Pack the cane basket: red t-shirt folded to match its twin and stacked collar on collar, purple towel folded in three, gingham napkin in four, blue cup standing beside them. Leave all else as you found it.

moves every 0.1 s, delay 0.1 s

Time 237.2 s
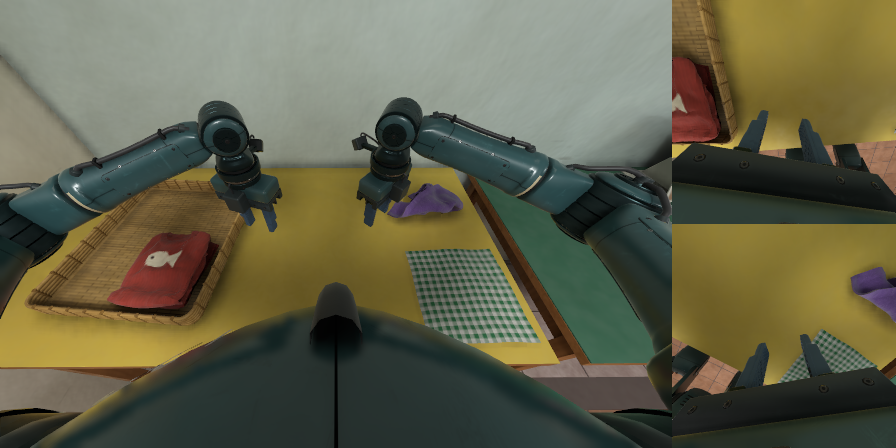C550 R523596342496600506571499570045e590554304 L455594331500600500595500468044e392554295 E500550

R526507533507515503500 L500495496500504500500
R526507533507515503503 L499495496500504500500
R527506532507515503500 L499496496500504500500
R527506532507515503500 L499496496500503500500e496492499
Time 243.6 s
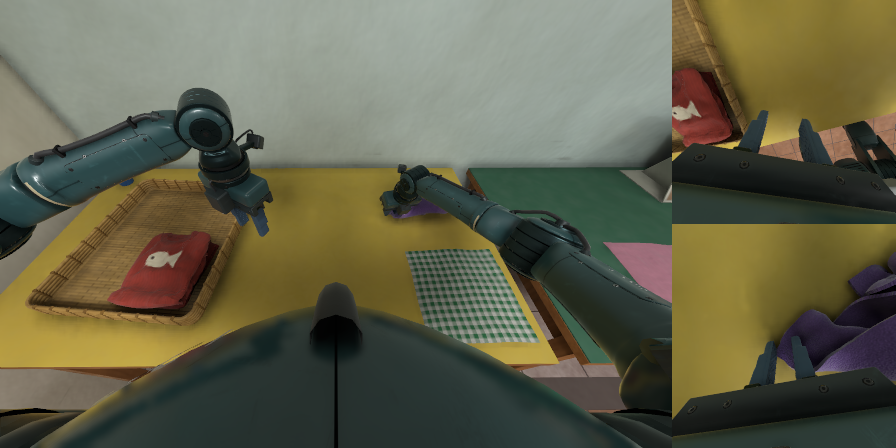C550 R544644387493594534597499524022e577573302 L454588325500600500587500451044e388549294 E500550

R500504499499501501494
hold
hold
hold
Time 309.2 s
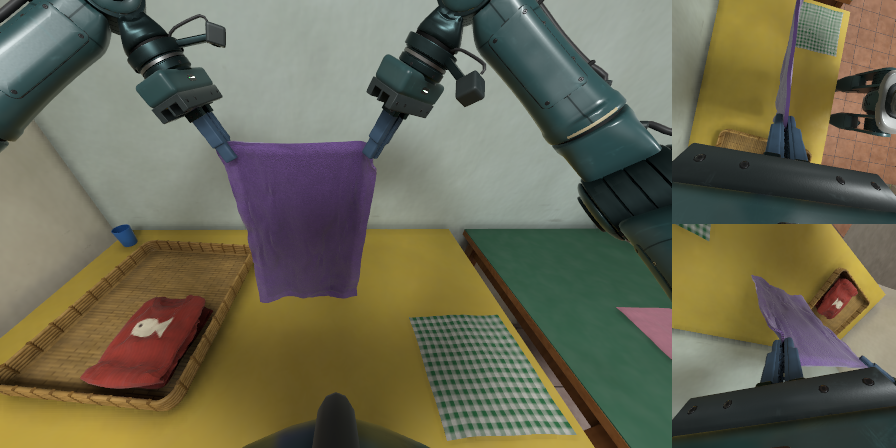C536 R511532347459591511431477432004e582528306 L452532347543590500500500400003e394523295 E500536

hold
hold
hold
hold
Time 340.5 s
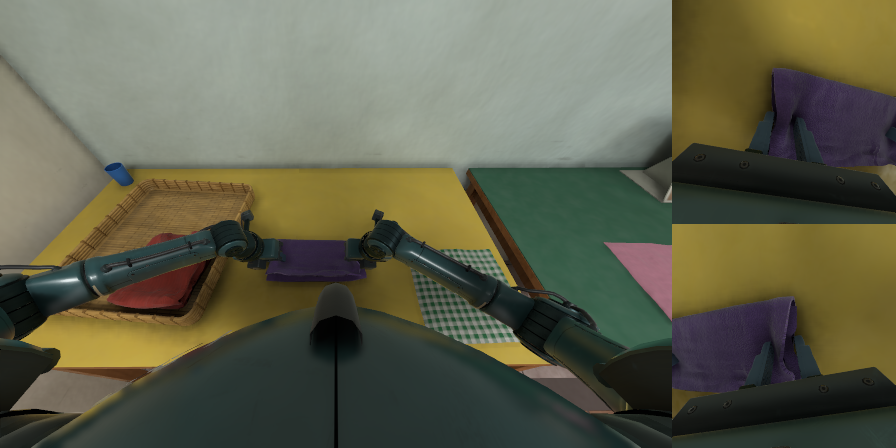C550 R511643340479592534598520508025e583595278 L453643341521592534598480493024e385573277 E500550

R496503500 L504503500
R497505501499500499491 L503504500499500501491
R496504500499500499493 L504504500
R497504500499500499495 L503504500500500500494
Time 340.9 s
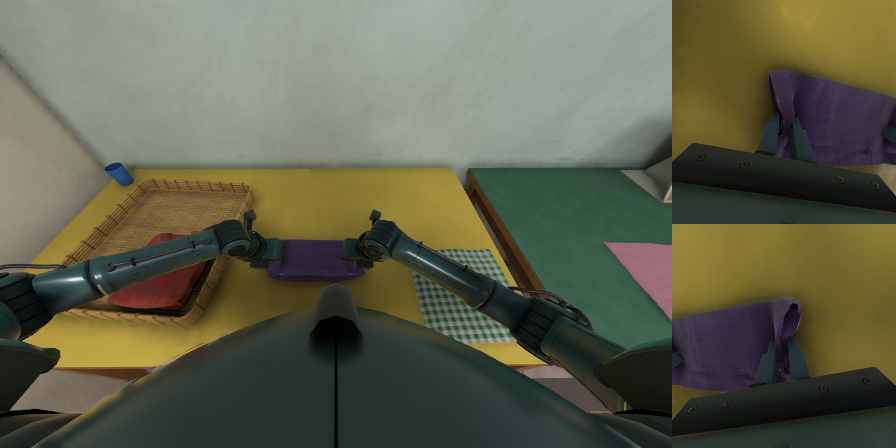C550 R509643340478592534598520508011e582595279 L454643341521592534598480493013e386573278 E500550

R496505500500500499494 L504503500500500500494
R496504500500500499494
L502504499
hold
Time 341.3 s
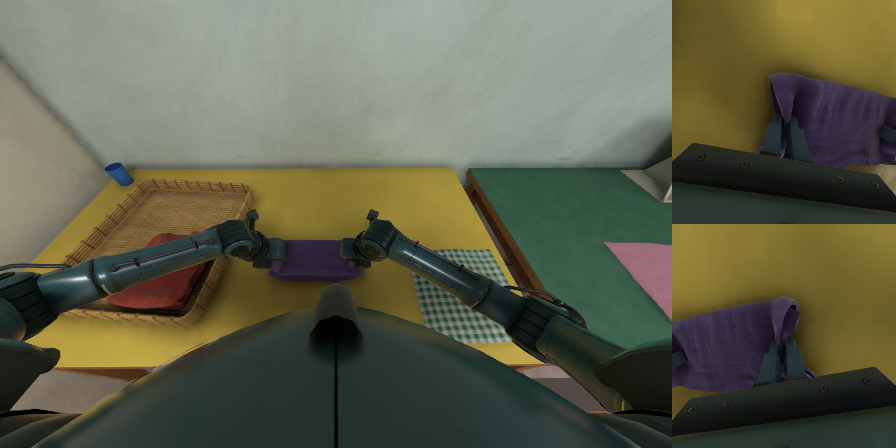C550 R508643340479592534598520507009e581595279 L455643341521592534598480493009e386574279 E500550

hold
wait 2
R499496500 L501496501
R499489501 L501488501
R498484502 L501483502
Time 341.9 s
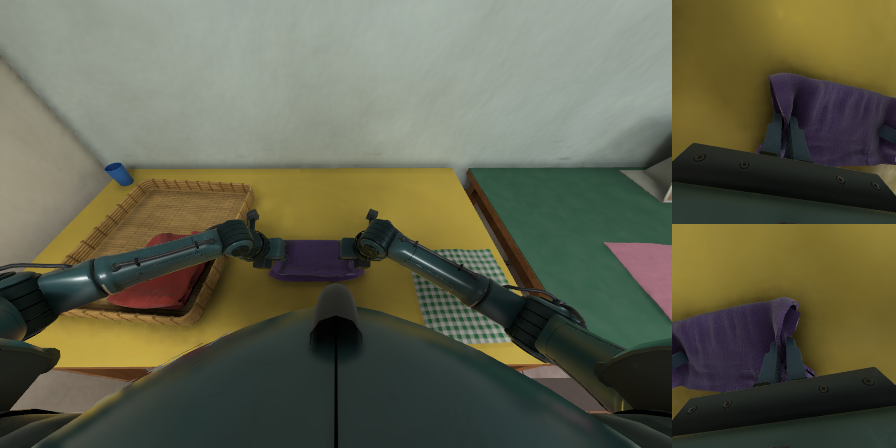C550 R507642340479592534598519507008e581595279 L456642341521592534598480493008e386574279 E500550

R498481502499499500500 L501481503
R498481503 L501481503499499500500
R499483503 L501483503
R499489501 L500489502
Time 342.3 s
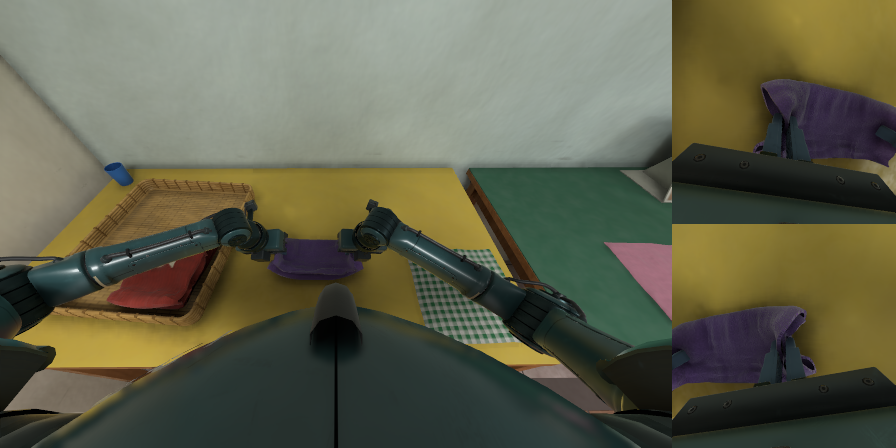C550 R507634341479592532598519508007e580593282 L456634342521592533598480494008e386571280 E500550

hold
hold
hold
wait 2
R499489505 L498490505
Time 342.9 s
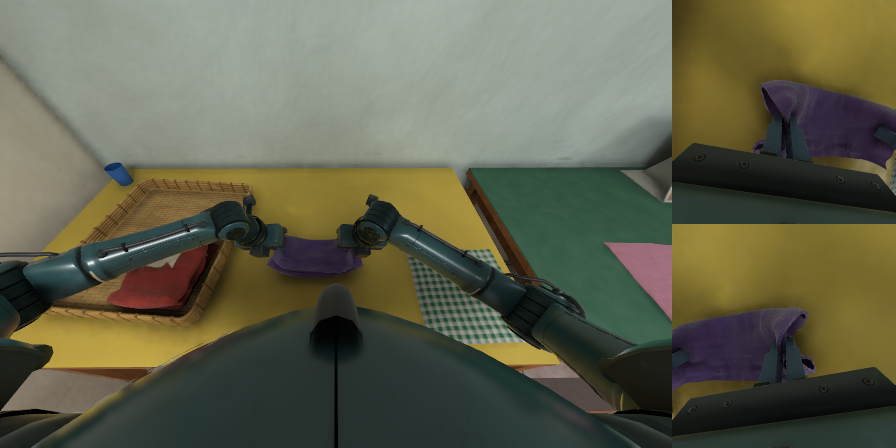C550 R506632341479592533598519508007e580593283 L456632342521592533598480494008e386570280 E500550

R497478510500501500500 L496479510501500501500
R495473513 L495473513
R495474513 L495473513500501500500
R496473513 L495474513500501500500
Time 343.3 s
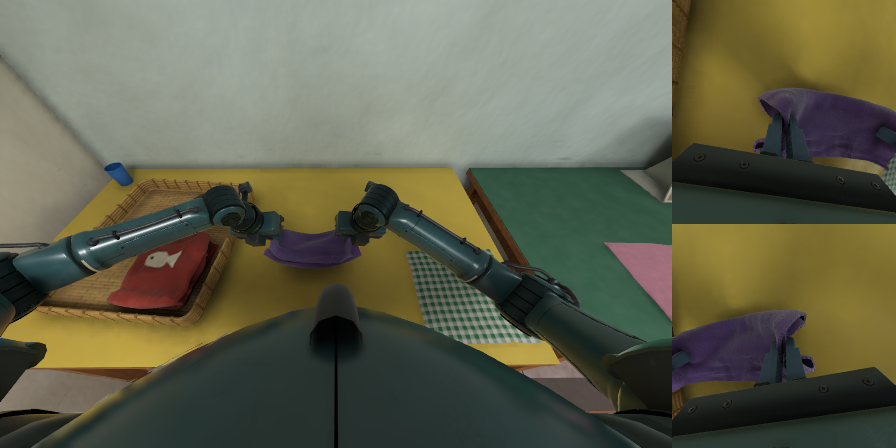C550 R505622346479592533598519507007e577589288 L455621347521592533598480494008e385566282 E500550

R495474513501500501500 L495475513
R492480516 L492480517
R490485521 L489484522e501489508
R488487524 L488488523
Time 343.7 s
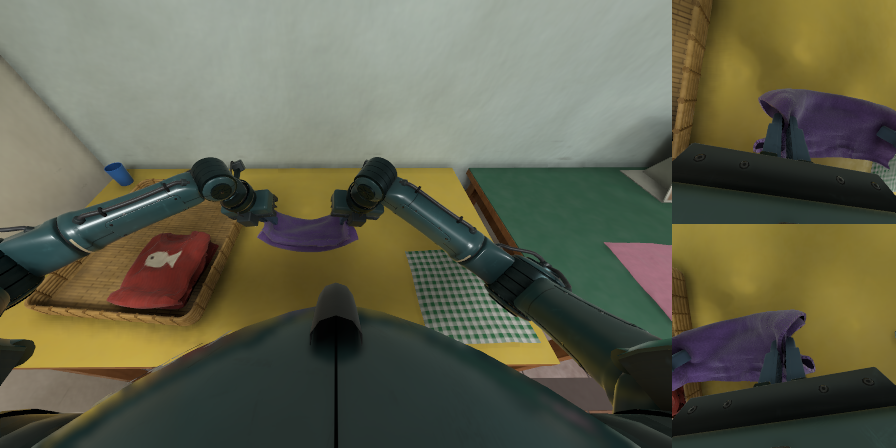C550 R502613353479592533598520507007e572585294 L451612354521592533598480493008e385562285 E500550

R488487523 L488488523
R488487523 L488488523
R488488523 L488489524501500501500
R487492524e482483514 L487493525
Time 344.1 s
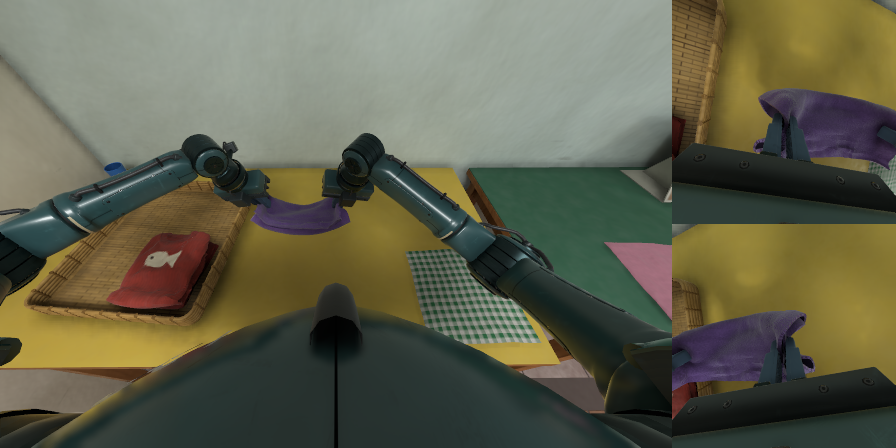C550 R496607363479592533598520507007e564579301 L446607364521592534598481493008e387559289 E500550

R487497524 L487496525
R487498525 L487498526
R487499525 L487499526
R487498525 L487499526
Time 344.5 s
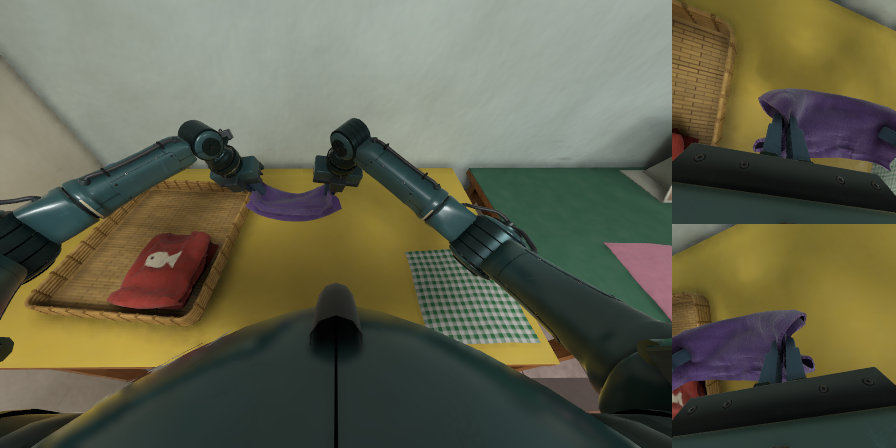C550 R491606374479592533598520507007e555573305 L440606375521592534598481493008e390558293 E500550

R488499523 L488499523
R492499514 L492500514
R497499505 L497499505
hold
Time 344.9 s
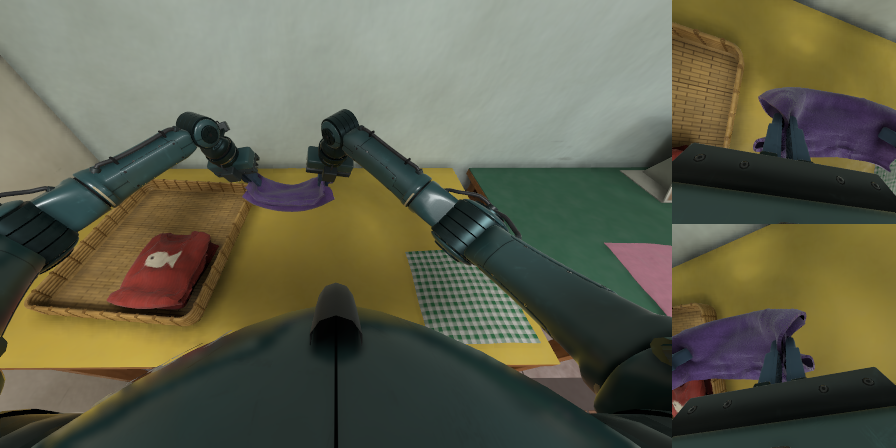C550 R487606380479592533598520507007e549569307 L437606381521592534598481493008e394558295 E500550

hold
hold
hold
hold
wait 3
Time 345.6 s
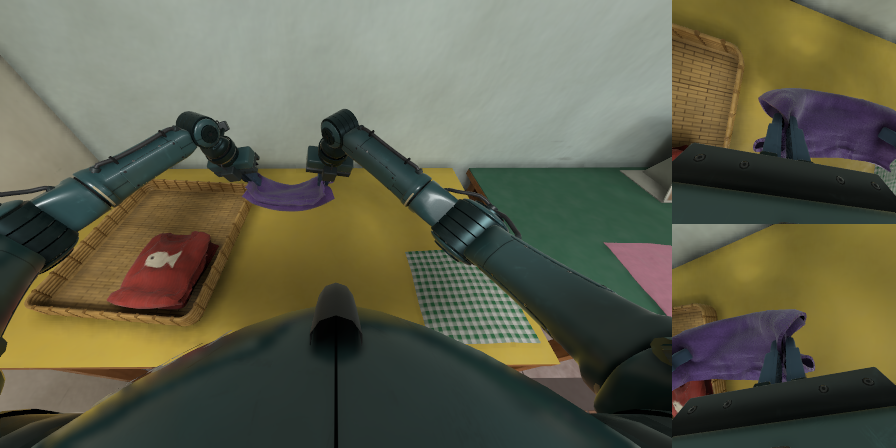C550 R487606380479592533598520507007e549569307 L437606381521592534598481493008e393558295 E500550

B500502500
B500505500
B500508499
B500512499
B499515499
